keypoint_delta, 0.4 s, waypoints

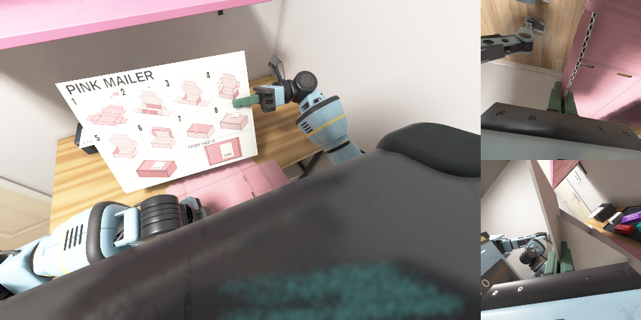R -11 316 394, -94 0 -33, -28 49 82, 3. L -86 527 112, 31 94 15, -43 0 90, 3. Base. Camera 1356, 0 84 54, 100 0 0

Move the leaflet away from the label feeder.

R505502500497497509500492502 L500501500499500503503500495 B500500500
